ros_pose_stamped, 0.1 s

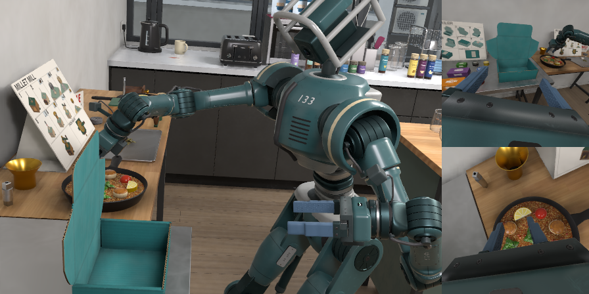R 641 -128 106, 50 -27 -82, -49 -87 -1, 49. L 343 448 222, 83 -53 -17, -56 -82 -15, 110. Base. Camera 764 1106 621, -35 -87 -34, -94 34 8
right_pose: {position: {x: 0.6412, y: -0.1283, z: 0.1057}, orientation: {x: 0.923, y: -0.246, z: 0.289, w: 0.070}}
right_gripper: {position: 0.0486}
left_pose: {position: {x: 0.3426, y: 0.4477, z: 0.2221}, orientation: {x: 0.715, y: -0.270, z: 0.631, w: 0.135}}
left_gripper: {position: 0.1100}
base: {forward: 0.0000, left: 0.0000, turn_left: 0.000}

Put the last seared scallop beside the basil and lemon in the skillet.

right_pose: {position: {x: 0.6152, y: -0.1632, z: 0.1368}, orientation: {x: 0.924, y: -0.247, z: 0.285, w: 0.069}}
right_gripper: {position: 0.0835}
left_pose: {position: {x: 0.3425, y: 0.4476, z: 0.2221}, orientation: {x: 0.715, y: -0.269, z: 0.631, w: 0.135}}
base: {forward: 0.0000, left: -0.0001, turn_left: 0.000}
